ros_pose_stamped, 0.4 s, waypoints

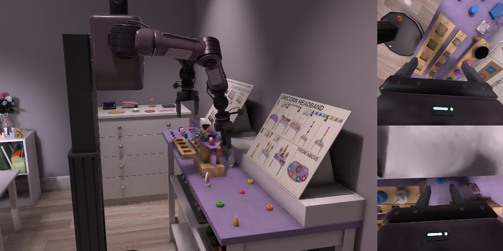R 521 60 76, 16 1 -99, 6 -100 0, 46. L 383 305 183, 0 0 -100, 87 50 0, 110. Base. Camera 57 -1337 514, 19 95 -23, 98 -20 -1
right_pose: {position: {x: 0.5208, y: 0.0603, z: 0.0756}, orientation: {x: -0.996, y: -0.031, z: -0.082, w: 0.001}}
right_gripper: {position: 0.0464}
left_pose: {position: {x: 0.3835, y: 0.3054, z: 0.1826}, orientation: {x: 0.499, y: 0.866, z: -0.002, w: 0.002}}
left_gripper: {position: 0.1100}
base: {forward: 0.0000, left: 0.0000, turn_left: 0.000}

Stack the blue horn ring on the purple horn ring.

right_pose: {position: {x: 0.5319, y: 0.0596, z: 0.0162}, orientation: {x: -0.996, y: -0.032, z: -0.085, w: 0.002}}
left_pose: {position: {x: 0.3833, y: 0.3056, z: 0.1825}, orientation: {x: 0.499, y: 0.866, z: -0.002, w: 0.002}}
base: {forward: 0.0000, left: 0.0001, turn_left: 0.000}
